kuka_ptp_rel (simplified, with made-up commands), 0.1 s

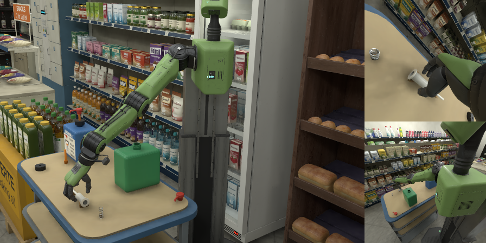R joints 48 35 22 -64 29, 511 -585 54, -34 10 -93, 47 -84 -26, 42, tips 15 18 125, 24 75 125, 6 75 125, -10 40 66. Torso joints 846. Base. Camera 1997 -370 801, -95 11 -29, 11 99 2

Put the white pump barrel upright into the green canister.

PTP_REL {A1 -1.72, A2 -0.16, A3 2.24, A4 -0.05, A5 0.85}
GRIP(42.1)
